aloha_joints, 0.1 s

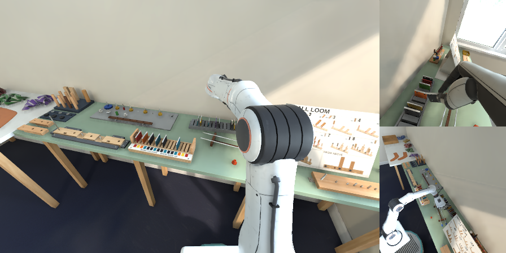R joints -3 22 86 -74 89 106, 700 -144 157, 35 -17 -92, -31 -95 6, 0, tips 22 56 176, 23 76 178, 9 64 90, -14 61 80, -31 59 73. Torso joints 364. Camera 28 155 643, 78 -1 -62, -1 -100 0
[-0.057, 0.384, 1.493, -1.289, 1.552, 1.855, 0.00, 0.022, 0.056, 0.176, 0.023, 0.076, 0.178, 0.009, 0.064, 0.090, -0.014, 0.061, 0.080, -0.031, 0.059, 0.073, 0.364]

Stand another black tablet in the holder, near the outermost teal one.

[-0.120, 0.361, 1.499, -1.317, 1.626, 1.868, 0.00, 0.024, 0.066, 0.173, 0.025, 0.067, 0.175, 0.009, 0.064, 0.089, -0.014, 0.061, 0.080, -0.030, 0.059, 0.072, 0.364]
